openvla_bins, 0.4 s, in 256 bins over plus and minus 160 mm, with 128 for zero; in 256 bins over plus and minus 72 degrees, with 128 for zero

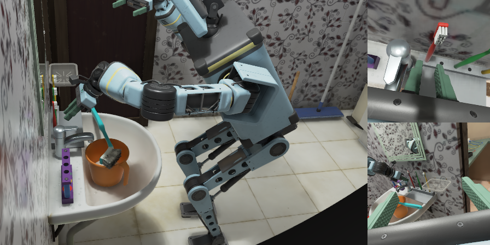R -256 -496 1800, -60 47 -65, -80 -42 43, 110. L -410 -29 1456, -72 65 27, -25 -60 76, 22. Base. Camera 1027, 12 -80 -59

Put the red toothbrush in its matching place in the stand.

128 128 128 128 128 128 255 125 130 131 128 128 127 51 128 128 128
